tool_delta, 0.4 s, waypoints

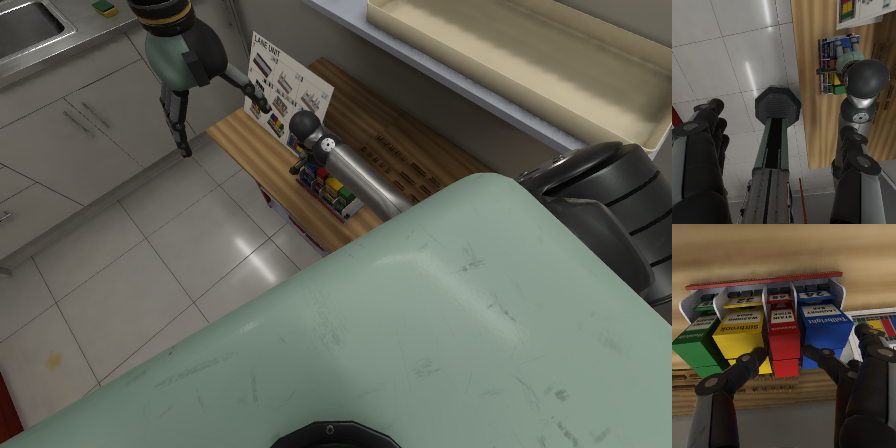R -39 681 502, 14 97 21, -71 -4 70, 40, tips 0 -29 145, 23 83 142, 0 28 147, -23 83 143. L -189 315 327, 0 100 0, 86 0 52, 126, tips 0 76 145, 23 -74 147, 0 -74 147, -23 -74 147. Base. Head -31 66. Camera 818, 0 91 40, 100 0 0

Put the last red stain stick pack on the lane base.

R508524468500504488503t500498500i500518489m500501500r500518488 L500500500 B500500500
